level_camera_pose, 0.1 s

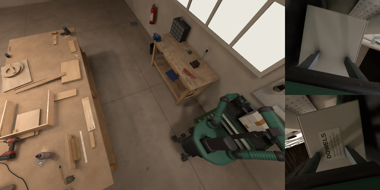R 1593 1293 195, -35 1 94, -15 99 -7, 79. L 1490 1293 434, 45 1 -90, 15 -99 7, 79. Base. Camera 1493, 3 89 45, 100 -4 0
R898823299465501594485599493079 L872823358545501410515401507079 B500500500

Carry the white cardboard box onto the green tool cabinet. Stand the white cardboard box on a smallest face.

R897818302465502594471595487080 L874818355543502410529405512080
